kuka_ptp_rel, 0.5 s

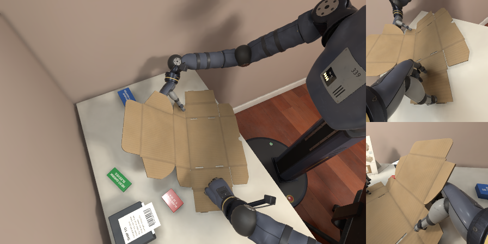R joints 41 18 -20 60 80 -68 -13, 633 -103 49, -27 66 -70, 89 45 8, 70, tips 15 -12 123, 15 103 125, 6 44 75, -10 40 67, -21 39 59. L joints 72 63 -97 99 107 -40 -53, 485 240 17, 4 1 -100, -29 96 -1, 49, tips 14 -3 124, 15 -89 126, 6 -43 74, -10 -40 66, -22 -39 60. Torso joints 732. Base. Camera 623 380 776, -4 -52 -85, -100 9 0

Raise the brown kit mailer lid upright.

R: PTP_REL {A1 -9.43, A2 7.42, A3 0.67, A4 24.76, A5 0.59, A6 -2.64, A7 -4.56}
R: GRIP(71.2)
L: GRIP(49.4)
L: SET_thumb({thumb_x 1.4, thumb_y -0.3, thumb_z -0.3})
L: SET_index({index_x 0.0, index_y -1.1, index_z -1.0})
